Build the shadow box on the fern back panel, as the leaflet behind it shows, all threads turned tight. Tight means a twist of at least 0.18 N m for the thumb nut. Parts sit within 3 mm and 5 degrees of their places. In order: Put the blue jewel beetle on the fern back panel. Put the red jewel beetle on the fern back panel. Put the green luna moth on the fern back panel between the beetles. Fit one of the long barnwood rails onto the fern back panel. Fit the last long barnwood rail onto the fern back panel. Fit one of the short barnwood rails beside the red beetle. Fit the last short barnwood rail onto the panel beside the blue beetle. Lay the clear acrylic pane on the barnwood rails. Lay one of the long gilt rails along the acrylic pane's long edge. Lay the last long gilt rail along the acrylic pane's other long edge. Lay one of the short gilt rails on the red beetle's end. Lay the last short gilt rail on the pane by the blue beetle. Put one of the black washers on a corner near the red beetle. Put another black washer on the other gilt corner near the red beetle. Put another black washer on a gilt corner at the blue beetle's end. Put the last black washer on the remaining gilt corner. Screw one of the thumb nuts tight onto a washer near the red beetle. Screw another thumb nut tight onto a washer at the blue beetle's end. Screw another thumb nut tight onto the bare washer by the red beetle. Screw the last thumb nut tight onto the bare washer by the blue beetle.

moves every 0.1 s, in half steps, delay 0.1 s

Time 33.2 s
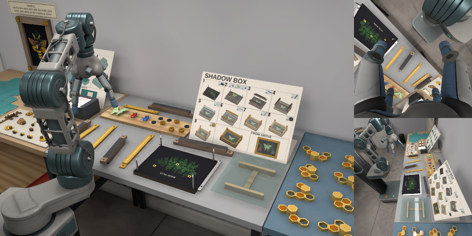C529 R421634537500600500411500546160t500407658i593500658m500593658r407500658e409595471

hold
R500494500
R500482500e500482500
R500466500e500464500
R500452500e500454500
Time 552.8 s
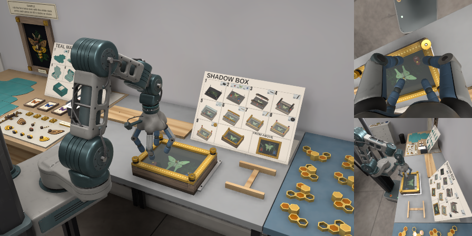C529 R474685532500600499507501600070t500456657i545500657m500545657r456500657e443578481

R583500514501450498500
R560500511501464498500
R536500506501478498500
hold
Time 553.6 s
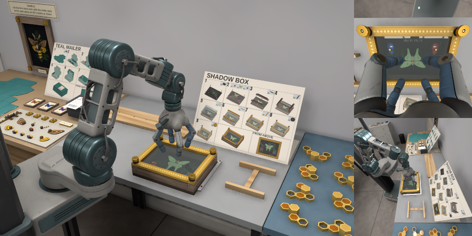C529 R491685534500600500473500596070t500456657i545500657m500545657r455500657e453581487

R500464500
R500444500
R499430502
R500426500
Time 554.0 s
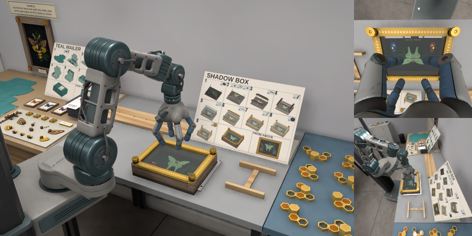C529 R491676534501600500473500596070t500456657i545500657m500545657r455500657e451579484

R500430500
R500446500
R500462500
R500482500
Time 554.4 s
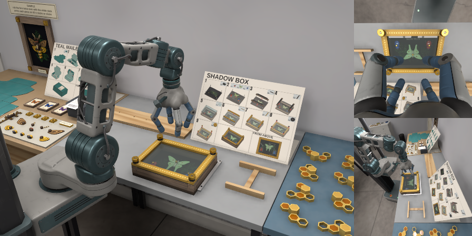C529 R491662534501600500473500596070t500456657i545500657m500545657r455500657e447577481

R500494500
hold
hold
hold
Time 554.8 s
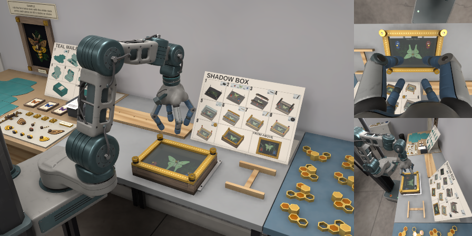C529 R491661534500600500473500596070t500456657i545500657m500545657r455500657e447576480

hold
hold
hold
hold
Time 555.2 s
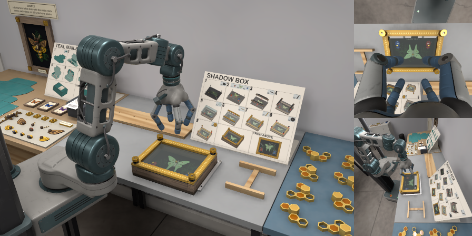C529 R491661534500600500473500596070t500456657i545500657m500545657r455500657e447576480

done
